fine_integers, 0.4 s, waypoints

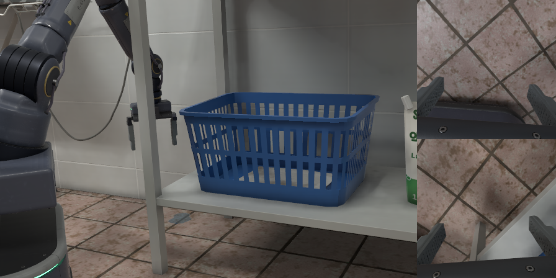R 343 -511 323, 0 0 -100, 0 -100 0, 110. L 443 -48 310, 0 0 -100, 0 -100 0, 110. Camera -1184 -254 689, 94 -26 -23, -28 -96 -6
34261,-51142,32282,-31399,-4,30,11000,44275,-4769,30974,-31394,-2,37,11000

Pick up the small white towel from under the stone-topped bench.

34200,-51112,31988,-31408,2,14,11000,44207,-4763,30683,-31406,0,15,11000
